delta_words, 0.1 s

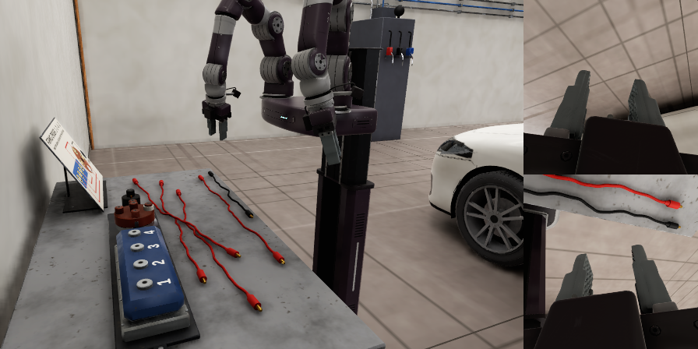R -155 259 1351, -1 94 34, -79 -22 57, 42. L 179 221 895, 32 95 3, 23 -11 97, 42. Base. Camera 510, 0 29 96, 100 -2 0

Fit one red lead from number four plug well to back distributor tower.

R left 27 down 32 away 48 tipaway 4 ccw 11 tipright 1 close 9 L left 37 down 46 away 1 cw 10 tipright 4 close 8 B500500500
